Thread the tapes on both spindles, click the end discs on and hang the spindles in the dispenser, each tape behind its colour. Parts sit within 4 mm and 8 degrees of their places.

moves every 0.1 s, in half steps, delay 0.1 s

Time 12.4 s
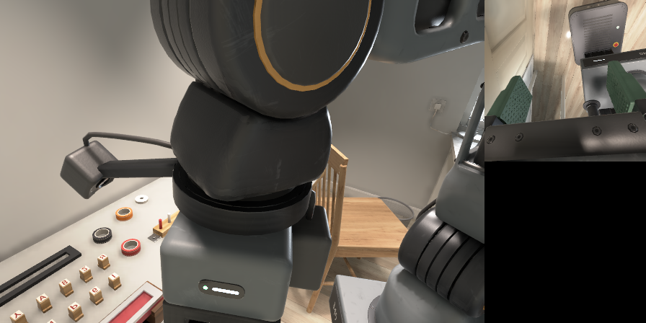C526 R499555285500600500515500599094e571498327

hold
B500500498
B500500494
B500500487
B500500480
B501500473
B501500467
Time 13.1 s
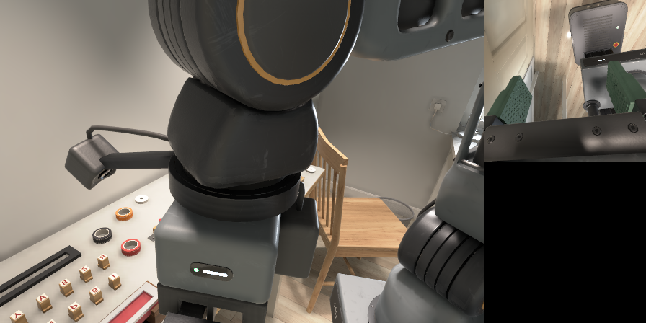C526 R497555289500600500519500598094e571498328

R499500503 B501500461
B501500456
B501500451
B501500446
B501500441
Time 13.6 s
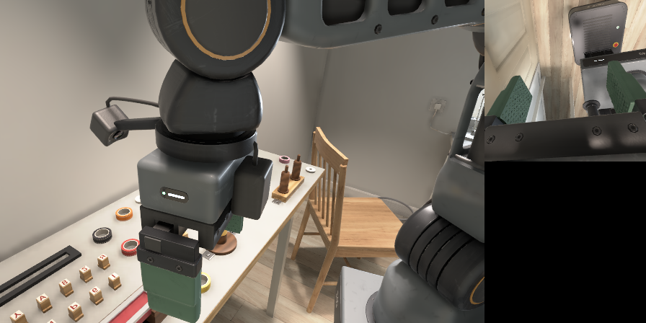C526 R492555303500600500533500595094e571498331

B501500436
B501500431
B501500428
B501500425
B502500421
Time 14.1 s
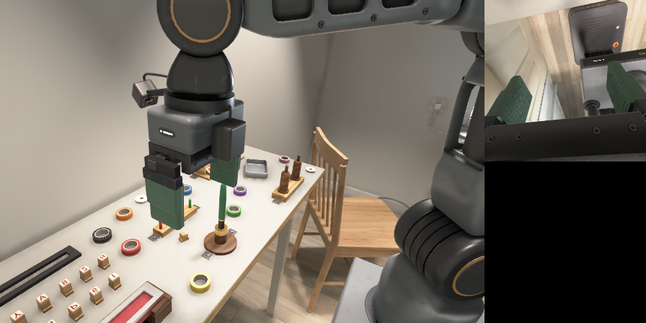C526 R488555328500600500554500584094e571498336

B502500418
R499500503 B502500416
B501500414
B501500413
B502500412
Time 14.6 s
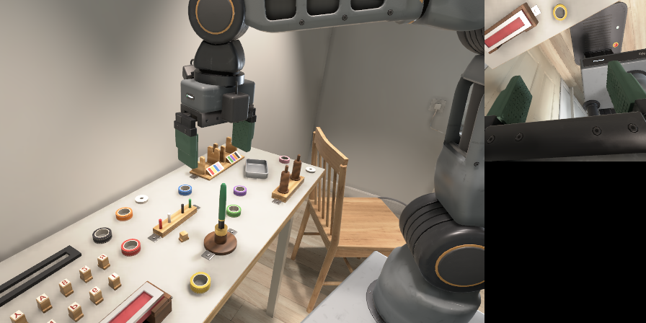C526 R492555360500600500577500564094e574498343

B502500412
B502500412
B501500413
B501500414
B502500415
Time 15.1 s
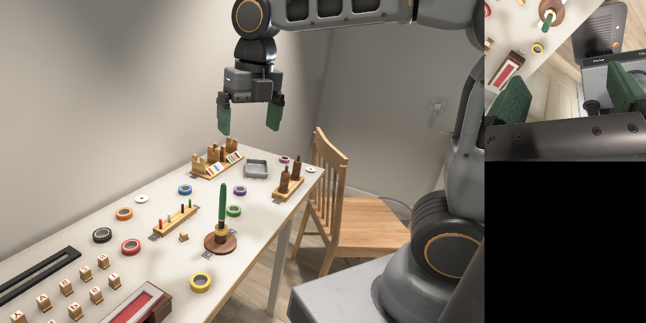C526 R506555391500600500593500537094e578498349

B502500418
B502500421
B501500424
B501500427
B501500432
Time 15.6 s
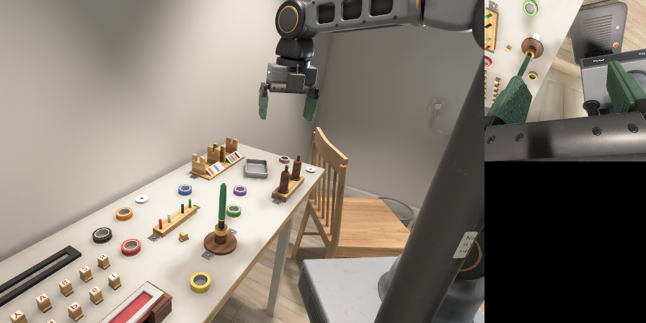C526 R530555416500600500600500505094e585498353

B502500436
B502500441
B501500446
R499500498 B500500452
B501500457
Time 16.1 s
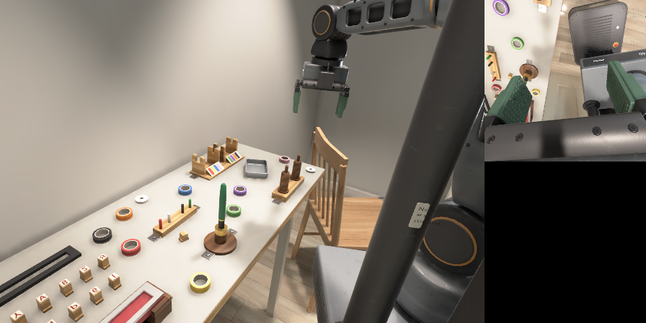C526 R548555427500600500599500484094e589498354

B501500462
B501500468
B500500475
B500500482
R498500501 B500500488
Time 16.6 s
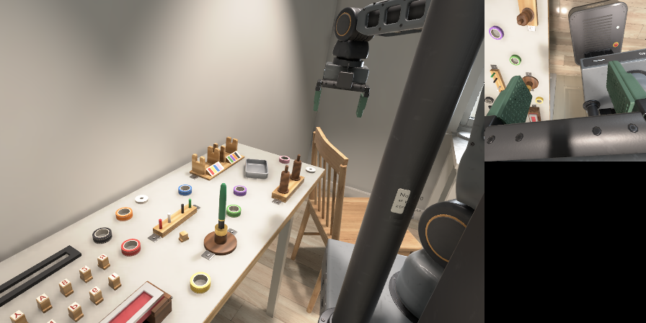C526 R561555432500600500596500471094e592498354

B501500494
B506500498
B517500500
R501500502 B532500501
B545500501
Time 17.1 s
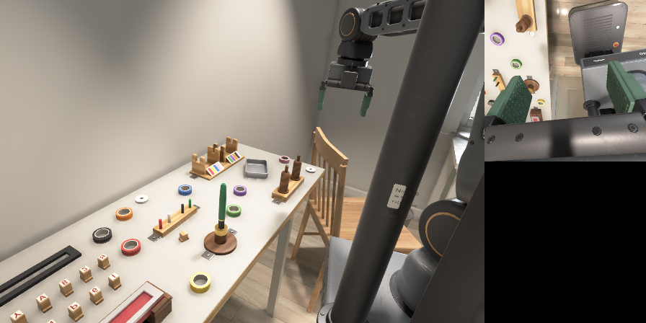C526 R564554437500600500595500469094e595498361

B554500500
B558500500
B559500500
B554500500
B545500500
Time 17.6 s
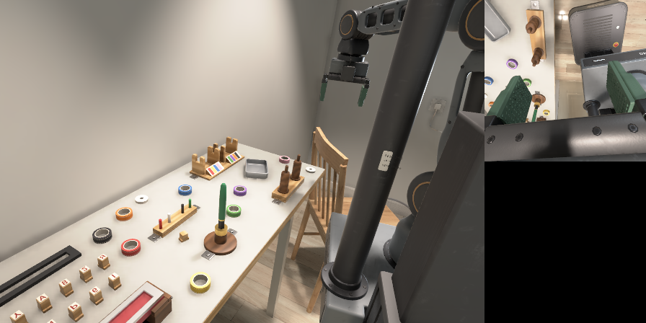C526 R572555462500600500595500469094e602498384

B532500500
B518500500
B505500502
B500500508
B501500517
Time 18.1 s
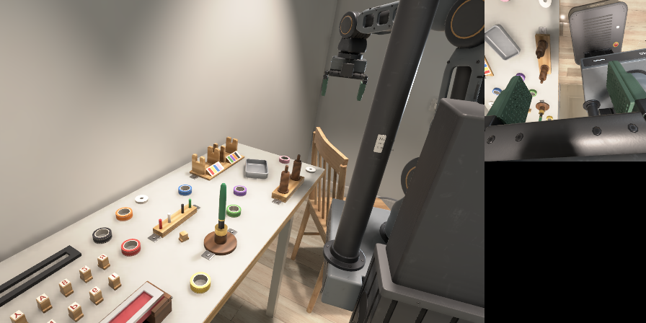C526 R577555476500600500595500469094e607498398

B503500526
B504500533
R499500498 B505500540
B506500547
R498500501 B507500554
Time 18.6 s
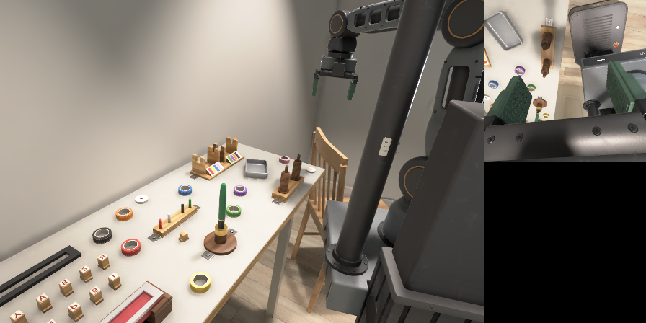C526 R567555474500600500598500479094e605498399

B508500559
B508500565
B509501570
B509501574
R500500500 B510501578
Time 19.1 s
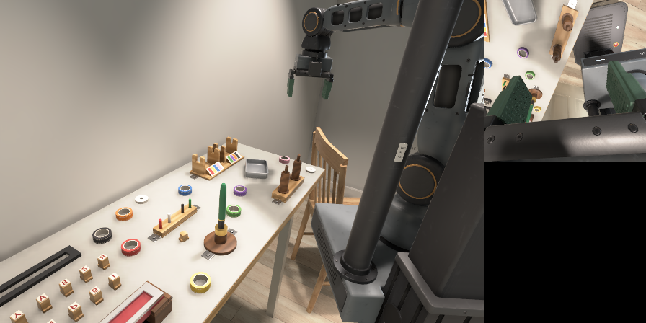C526 R544555466500600500600500504094e599498403

B510501581
B511501584
B511501584
R500500500 B511501585
B511501586
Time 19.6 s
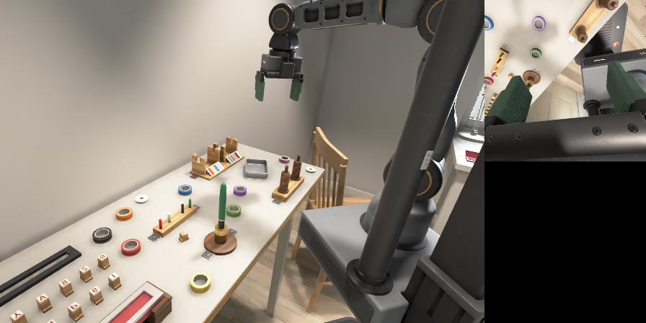C526 R523555451500600500595500530094e593498405

B511501585
B510501583
B510501581
B510501578
B509501574
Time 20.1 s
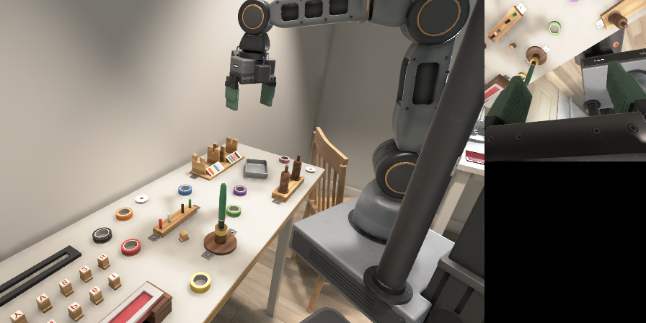C526 R504555428500600500581500558094e585498406

B509501569
B508501564
B508501558
B506501552
B506501545
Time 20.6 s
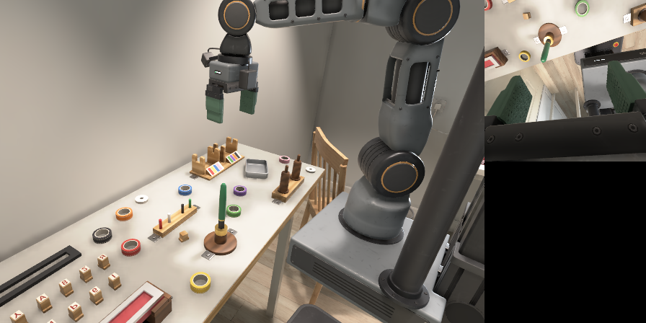C526 R495555406500600500564500577094e579498405

R501500502 B505501538
B504501531
B502501523
B502501516
R501500502 B501501508
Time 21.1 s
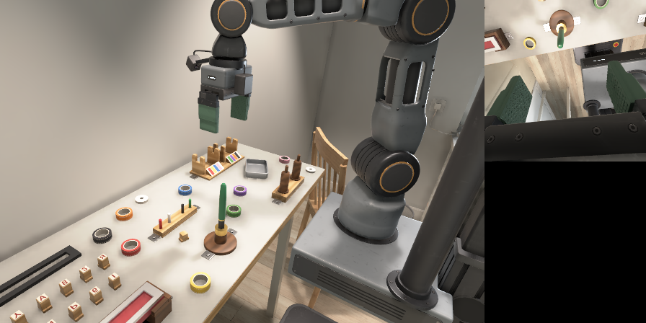C526 R493555394500600500554500584094e576498403

R499500503
hold
hold
hold
R500502500 B500500500
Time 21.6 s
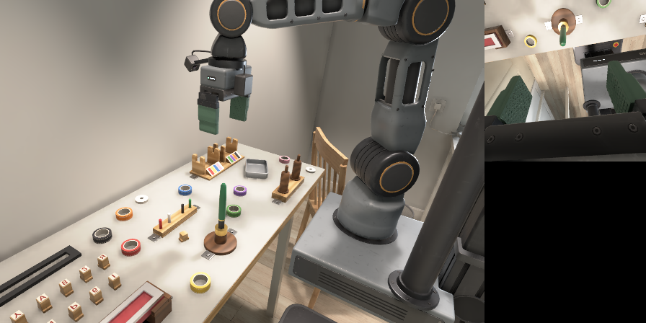C526 R492555393500600500552500585094e576498403

R500512500e500512500
R500530500e500530500
R500544500e500542500
R500550500e500544500
R500550500e500542500
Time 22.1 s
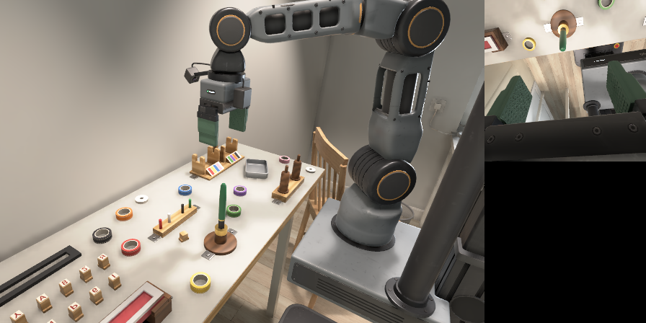C526 R492562393500600500552500585094e576503403

R500542500e500542500
R500528500e502542499
hold
hold
hold
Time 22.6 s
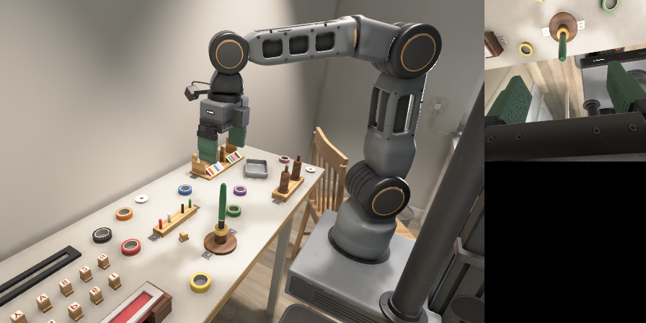C526 R492570393500600500552500585094e576514403

hold
hold
R479492495497506495460
R454484489493512490460
R425488484490516485460
R410492481487518484500
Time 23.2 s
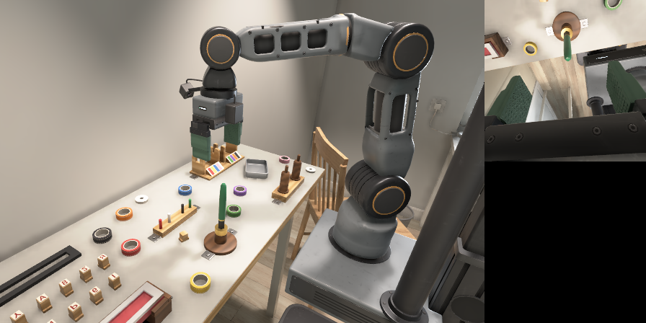C526 R488568391504600497556500583094e570514403

R402498478485520483460
R399502477485522483500
R402514478483522484500
R406530478483522484500
R420552480482522487500
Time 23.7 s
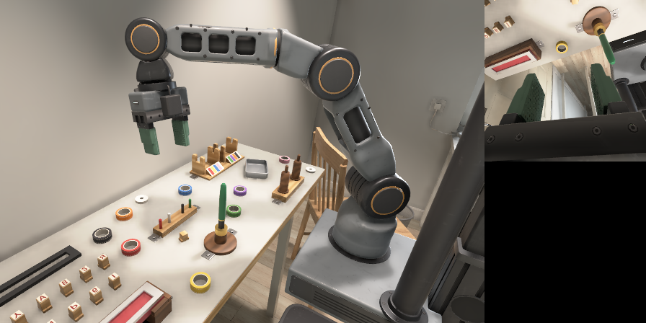C526 R460568384519596481571500570051e531533401

R435574481482522487500
R451588487482522487500
R462596490480522488500
R475598490479522488500
R482600491479522488500
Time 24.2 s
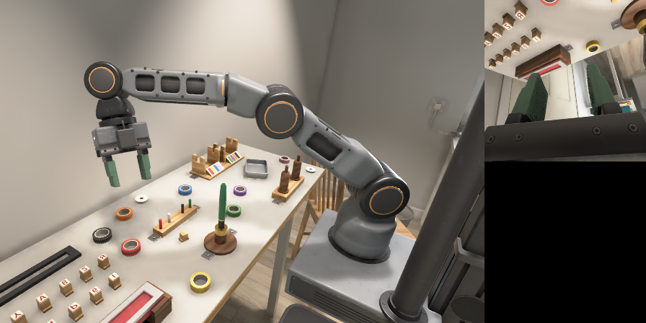C526 R447586380525590463583500556051e518549402

R487602493479522490500
R491598496480520492500
R495582498483516493500
R496562497488512495500
R499534498493508499500
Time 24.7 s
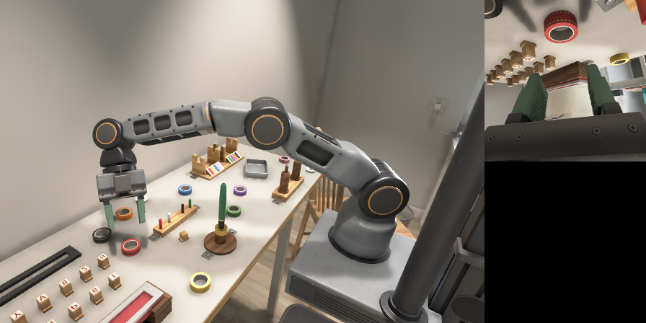C526 R443612379525579443592500540051e514556406

hold
hold
hold
R505518497
R511534495
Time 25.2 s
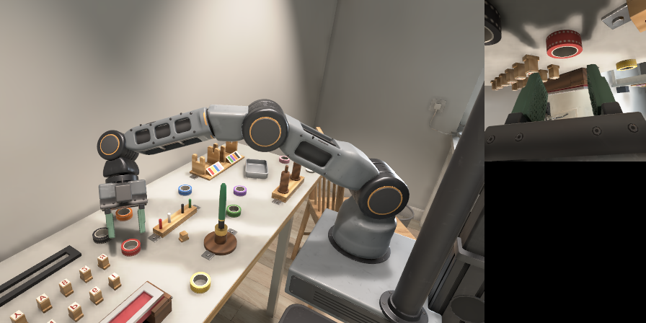C526 R443616378523577440593501537051e513557407

R509542496
R504536498
R500522500
hold
hold
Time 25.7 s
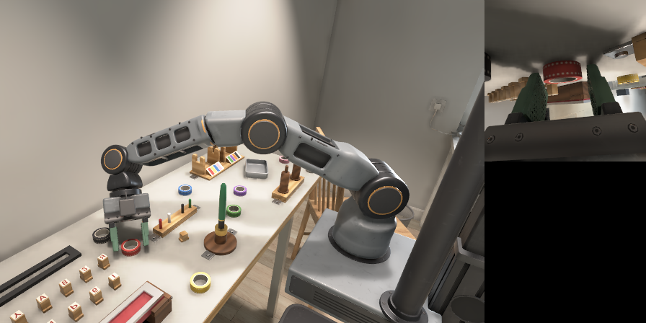C526 R445625377523577440593501537051e513559406

R500500500500500500495
hold
hold
hold
R501500502500500500495
hold
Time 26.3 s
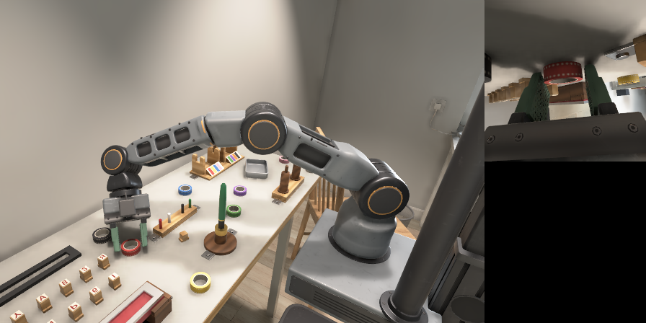C526 R445625377523577440593501537041e513559406

R500500500500500500495
hold
R500500500500500500495
hold
R500500500500500500505
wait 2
R500476500
R501448502
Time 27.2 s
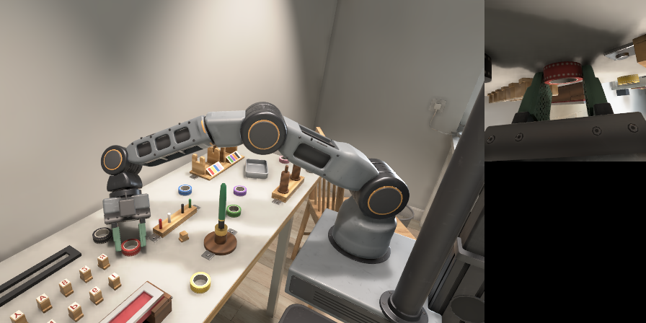C526 R445625377523577440593501537040e513559406

R510422511
R522412521
R539414534
R555424546
R565438559
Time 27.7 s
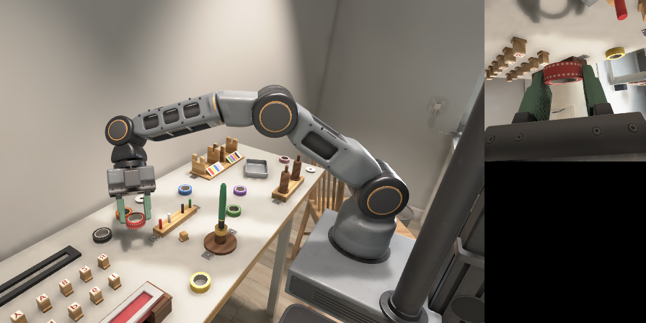C526 R449606382523577440593501537040e519547408

R573452564
R577464569501500497500
R581472571
R582480573
R582486573
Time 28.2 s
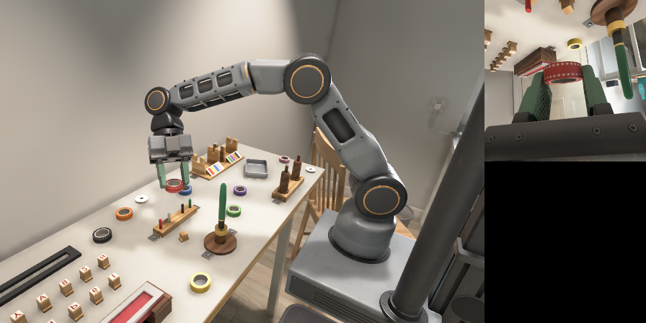C526 R468594399523577440593500536040e535530414

R582490573
R583494572
R583498572
R582500573
R582500575
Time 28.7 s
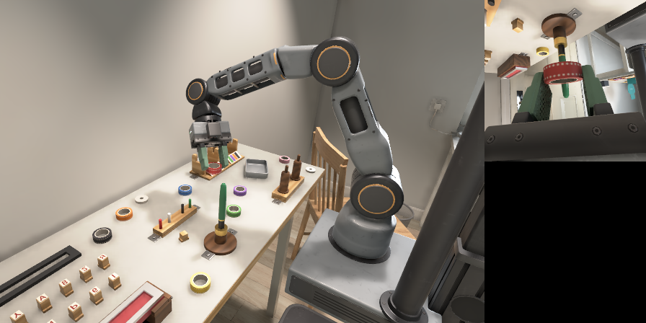C526 R491591420523577440593500536040e553521419

R582500575
R584500574
R583502572
R582502575
R582502575
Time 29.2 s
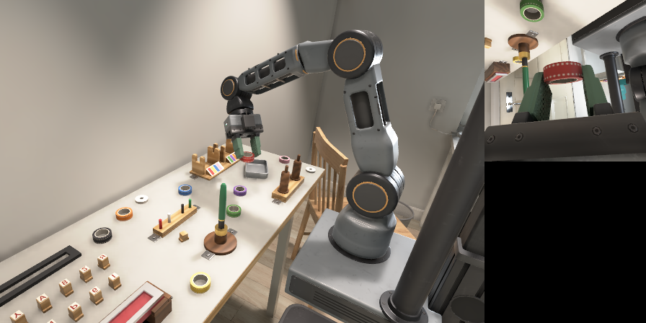C526 R513591439523577440593501536040e562518423

R584502574
R584504574
R582504575
R582506575
R584508574
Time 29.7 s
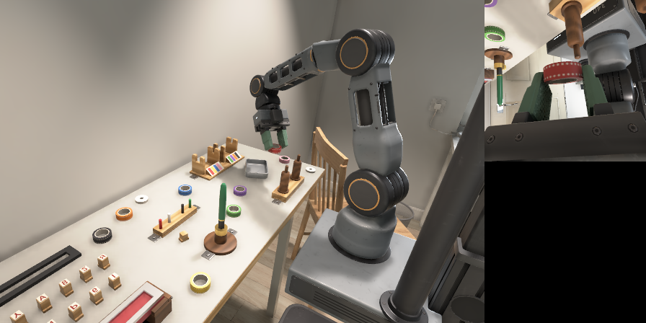C526 R532592457523577440593501536040e567518427

R580510570
R566514561
R549516545
R526512525
R509506509
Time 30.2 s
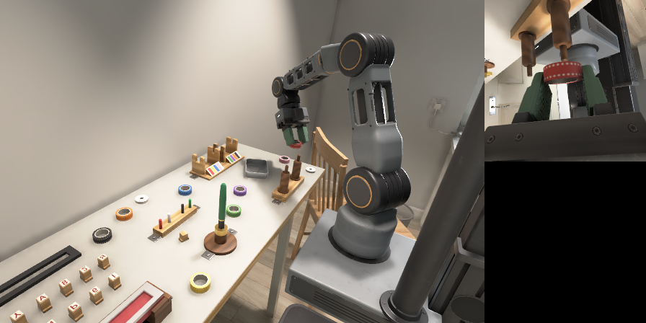C526 R551595474523577440593500536040e571520435

R501502502
hold
R501500497
R500502478
R500508460
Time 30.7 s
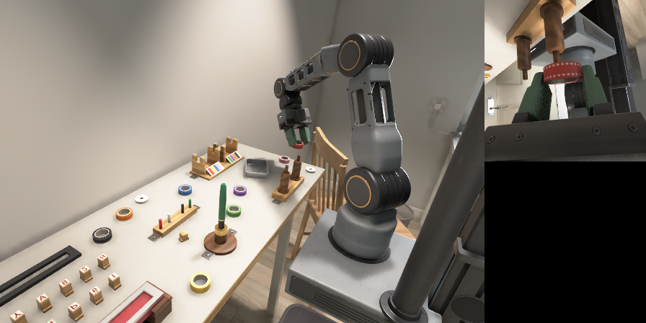C526 R551595473523577440593500536040e571520434

R501520457
R501532466
R500536482
R501536493
R500538500
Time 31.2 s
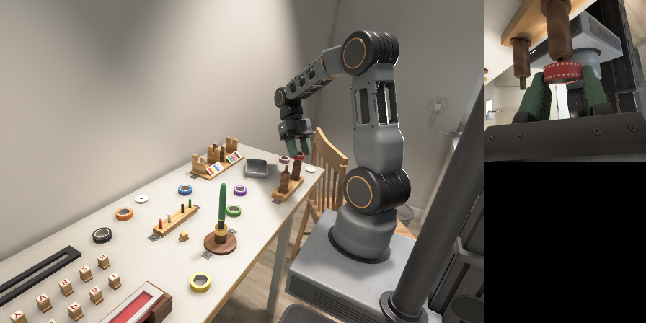C526 R552602466523577440593500536040e571519431

R500540500
R500546500
R500550500
R500550500
R500546500500500500510
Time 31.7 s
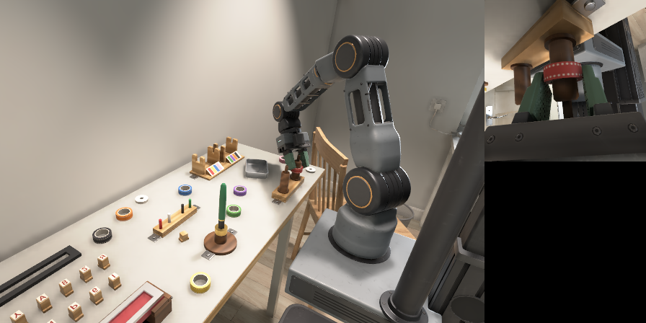C526 R552614466523577440593500536040e569521437

R500528500500500500508
hold
hold
hold
hold
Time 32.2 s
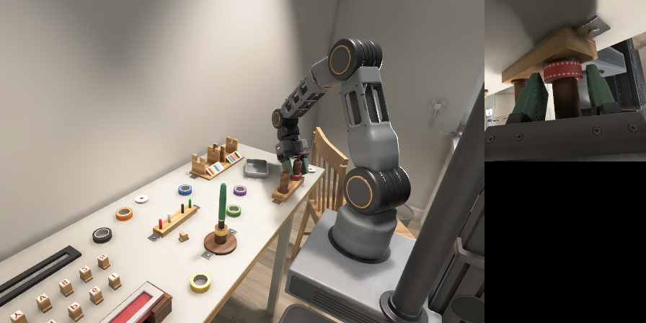C526 R552619466523576440593500536048e567523440

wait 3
R500472500500500500514
R501442502
R500416500
R499406498
R495408487500496500500
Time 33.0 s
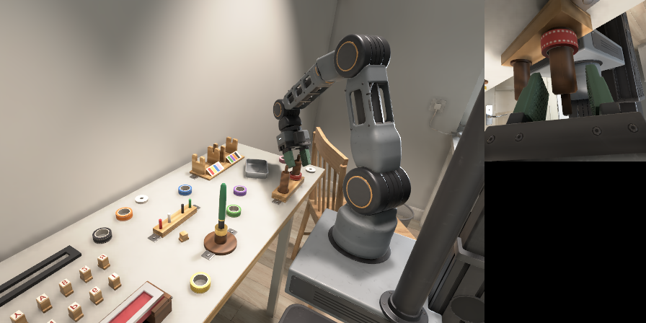C526 R552606466523577440593500536057e571519432

R490418471503494501500
R480438443503492501500
R472460418504490503500
R467480403504488503500
R465492399505490502500
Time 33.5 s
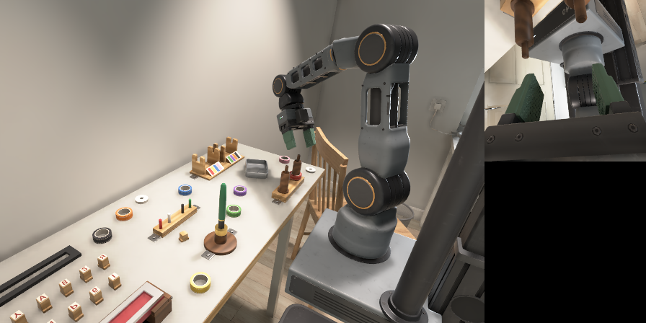C526 R548590455526579444591500542062e576514418

R462498398504490503500
R460500397504490503500
R456502399504490503500
R454502400504490503500
R451502402502490504500
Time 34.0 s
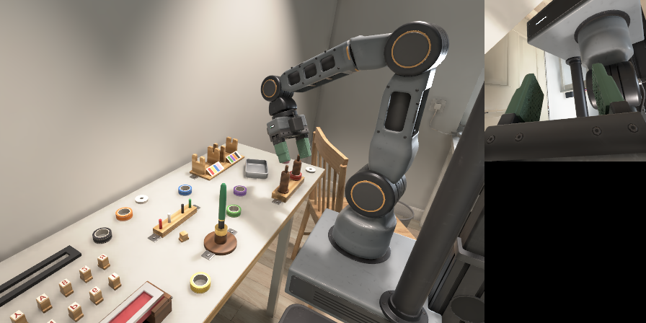C526 R539589428530582451586499551062e584513405

R447502404503490505500
R444502407504490503500
R443500408504490503500
R438502408503490505500
R435502410503490505500
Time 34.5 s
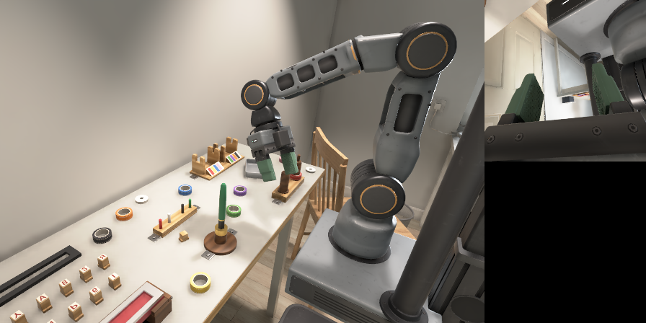C526 R526589402533584457580499560062e584513404

R431502412502490504500
R430502414502492504500
R428502415503492505500
R426504419503490505500
R422508421502490504500
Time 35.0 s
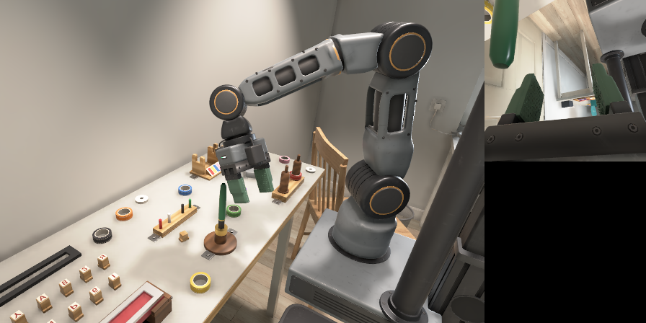C526 R509589379533587463574500567062e570514403

R424518424502490504500
R432540431504490504500
R441566440504490504500
R453588456503490505500
R469600473503490505500
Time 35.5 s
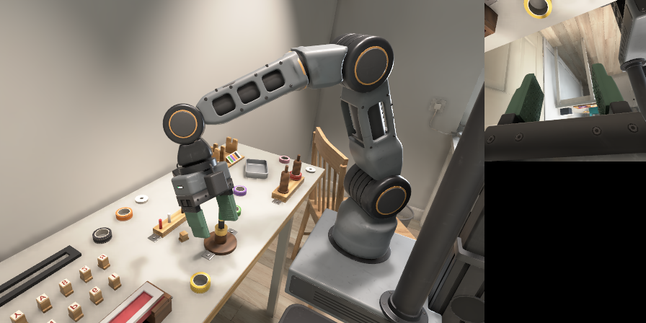C526 R490599359534589471567499575062e547523394

R485590488503492505500
R493572495502494504500
R497538499
R498514501
hold
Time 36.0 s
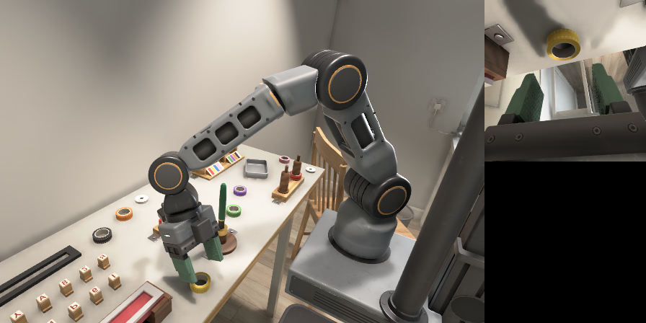C526 R487616357533591474562500578062e540528391

hold
R504522503
R508544503
R505550502
R502540499
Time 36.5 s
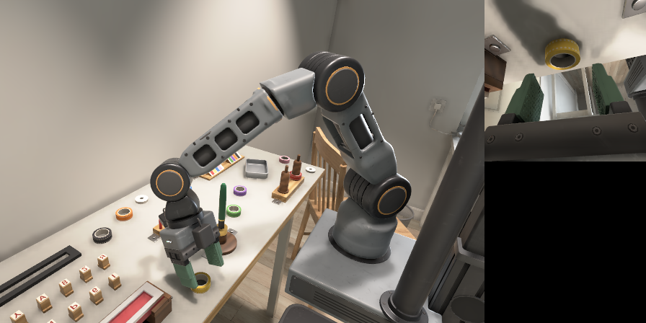C526 R488622357533591474563500578062e537530391

R500524500
hold
hold
R501500502500500500495
hold
hold
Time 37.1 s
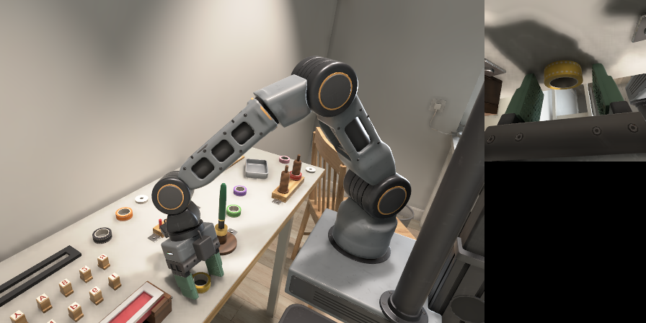C526 R488626357533591474563500578062e536531390

hold
R500500500500500500495
hold
R500500500500500500495
hold
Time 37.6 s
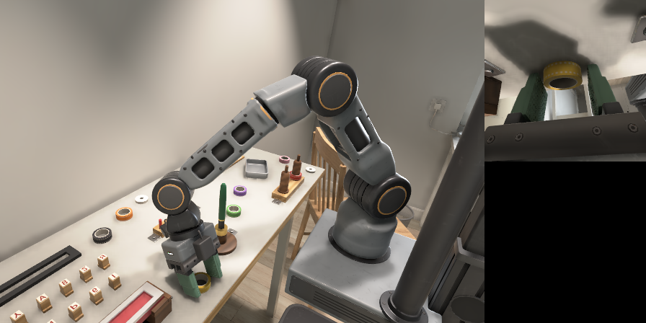C526 R488626357533591474563500578048e536531390

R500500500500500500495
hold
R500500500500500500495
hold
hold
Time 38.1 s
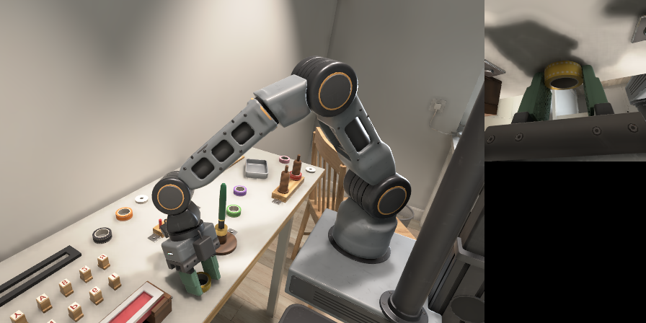C526 R488626357533591474563500578040e536531390

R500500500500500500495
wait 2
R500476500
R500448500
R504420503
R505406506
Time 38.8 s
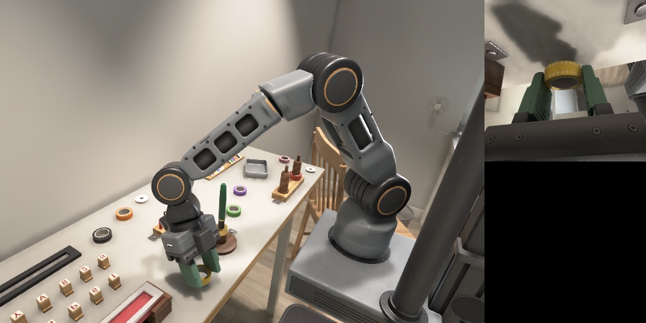C526 R488617357533591474563500578041e540527391

R512398514
R521398523
R535408538
R547426553
R556452568
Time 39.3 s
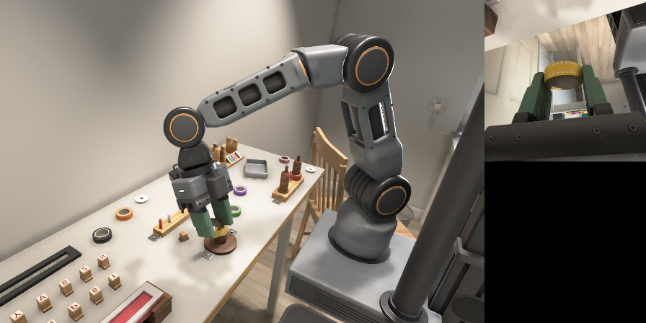C526 R495592365533591474563500578040e556518398

R565474577
R568490582
R567498585
R566500588
R564502591
